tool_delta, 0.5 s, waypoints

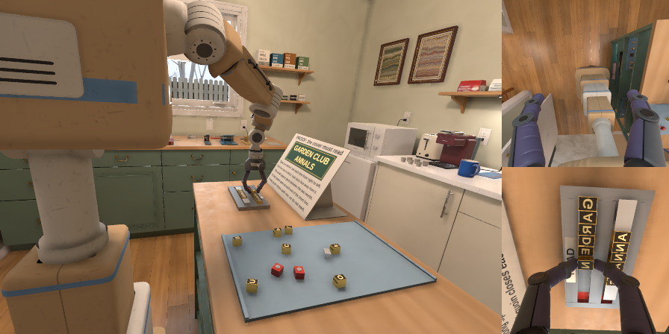R 34 375 947, 1 100 -1, -96 1 -28, 19, tips 0 -18 146, 0 18 146. L -571 15 808, 0 100 0, 96 0 28, 126, tips 0 75 146, 0 -74 147. Base. Camera 416, 2 27 96, 100 -6 0

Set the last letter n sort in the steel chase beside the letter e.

R504499507500500500484t500508497i500488496 L500500500500500500500
